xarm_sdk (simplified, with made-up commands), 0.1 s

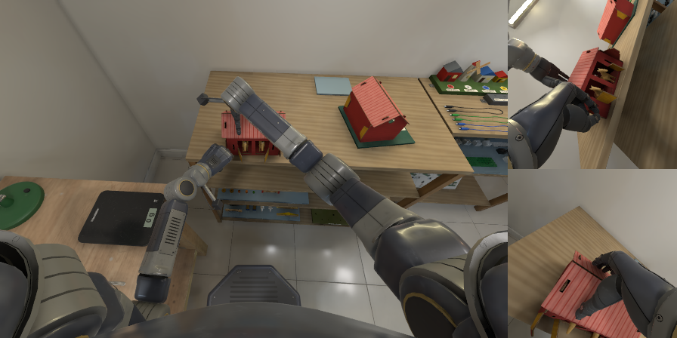R 647 53 976, 5 0 -100, 100 -1 5, 96, tips 15 -10 124, 21 101 125, 4 102 125, -13 99 122, -28 96 106. L 522 103 906, 64 -2 -77, -54 70 -47, 0, tips 17 -40 124, 21 -52 124, 5 -31 91, -10 -40 66, -22 -39 60. Base. Head 0 58. Camera 99 1 1509, 53 0 -85, 0 -100 0
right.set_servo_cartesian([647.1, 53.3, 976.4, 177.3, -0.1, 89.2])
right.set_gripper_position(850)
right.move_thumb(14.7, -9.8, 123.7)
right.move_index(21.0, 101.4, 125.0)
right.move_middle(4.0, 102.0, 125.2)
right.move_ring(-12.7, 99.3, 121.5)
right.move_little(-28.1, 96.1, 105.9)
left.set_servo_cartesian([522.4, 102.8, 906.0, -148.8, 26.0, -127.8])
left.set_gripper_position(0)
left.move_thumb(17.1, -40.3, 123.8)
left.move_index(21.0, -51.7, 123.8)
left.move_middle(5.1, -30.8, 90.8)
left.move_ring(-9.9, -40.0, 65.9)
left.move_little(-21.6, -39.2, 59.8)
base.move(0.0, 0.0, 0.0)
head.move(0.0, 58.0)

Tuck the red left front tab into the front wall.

right.set_servo_cartesian([645.8, 51.4, 964.8, 177.8, 0.2, 89.2])
right.set_gripper_position(719)
right.move_thumb(15.5, -0.2, 126.4)
right.move_index(21.3, 95.6, 126.3)
right.move_middle(4.1, 98.9, 125.4)
right.move_ring(-11.9, 99.3, 121.7)
right.move_little(-28.1, 96.8, 106.1)
left.set_servo_cartesian([524.8, 106.4, 905.9, -143.5, 23.1, -118.6])
left.move_thumb(15.7, -43.7, 123.0)
left.move_index(20.6, -49.2, 123.1)
left.move_middle(5.9, -29.8, 84.3)
left.move_ring(-9.9, -40.0, 65.6)
left.move_little(-20.9, -38.9, 59.3)
head.move(0.1, 57.9)
